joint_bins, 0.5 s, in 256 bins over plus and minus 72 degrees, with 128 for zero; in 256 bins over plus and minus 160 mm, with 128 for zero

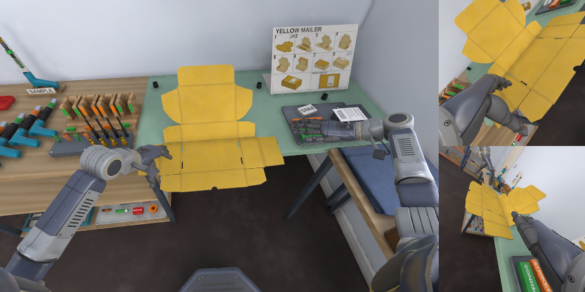R joints 56 56 -51 43 99 -88 -92, 542 -361 837, 16 33 -93, 39 84 37, 28, tips 55 104 75, 26 140 101, 4 153 102, -17 145 97, -40 121 87. L joints 71 39 -87 107 40 -65 8, 471 181 822, 1 -8 -100, -93 36 -4, 96, tips 15 13 123, 21 -103 125, 4 -106 125, -13 -107 122, -28 -102 103. Torso joints 544. Base. Camera 101 -2 1399, 63 -3 -78, -4 -100 0

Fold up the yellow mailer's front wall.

129 127 128 130 128 128 129 75 128 128 128 128 128 128 128 128 128 128 128 128 128 128 128 130 128 127 129 128 128 128 255 128 128 128 128 128 128 128 128 128 128 128 128 128 128 128 128 130 128 128
